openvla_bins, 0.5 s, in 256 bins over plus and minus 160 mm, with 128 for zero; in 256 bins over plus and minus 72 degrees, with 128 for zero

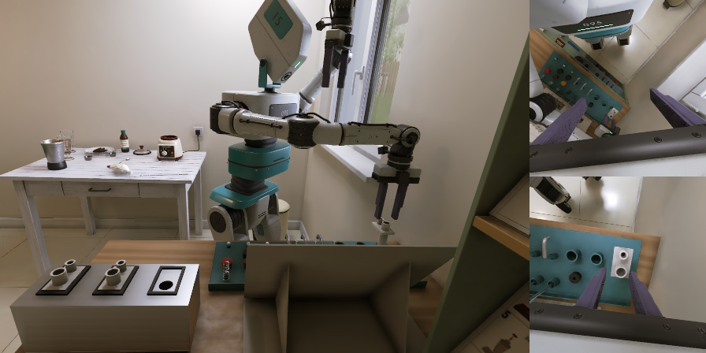R 395 124 878, -6 94 33, 100 4 9, 46. L 246 -330 968, -5 94 33, 58 -24 78, 128. Base. Camera 539, 5 -94 -33

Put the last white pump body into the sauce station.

132 128 130 128 128 128 91 128 128 128 128 128 128 255 128 128 128
